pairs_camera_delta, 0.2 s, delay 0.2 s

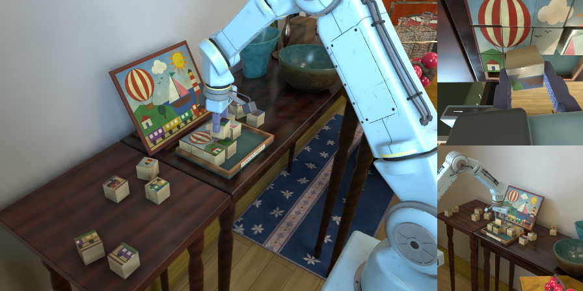R -3 -48 951, -2 83 56, 40 -51 76, 38. Base. Camera 595, 1 -82 -57

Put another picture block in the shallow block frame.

position x=+50 y=-14 z=+29 rotation rx=-0.2 ry=+10.3 rz=+6.8 grip=-10 | base forward=+0 left=+0 turn_left=+0.0
